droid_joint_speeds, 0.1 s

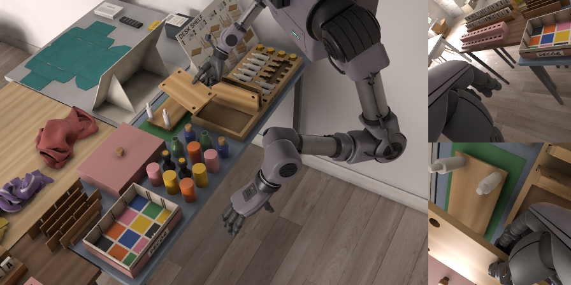R joints -48 40 102 71 -9 133, 252 -430 180, 93 34 -13, -11 -9 -99, 4, tips 15 39 124, 21 58 125, 5 58 125, -12 43 56, -28 40 50. L joints -22 12 136 8 -80 0, 333 301 322, -6 7 -100, -99 13 7, 96, tips 15 12 123, 26 -105 124, 5 -106 125, -16 -106 122, -40 -102 103. Torso joints 726. Base. Camera 564 931 1377, -17 -65 -75, -93 35 -9

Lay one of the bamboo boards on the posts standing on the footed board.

[0.27, -0.66, -0.24, -0.13, 0.82, 0.04, 1.00, 0.000, 0.000, 0.000, 0.000, 0.000, 0.000, 0.000, 0.000, 0.000, 0.000, 0.000, 0.000, 0.000, 0.000, 0.000, 0.01, -0.02, 0.00, -0.01, -0.01, -0.01, 0.00, 0.000, 0.000, 0.000, 0.000, 0.000, 0.000, 0.000, 0.000, 0.000, 0.000, 0.000, 0.000, 0.000, 0.000, 0.000, -0.001, 0.000, 0.000, 0.00]
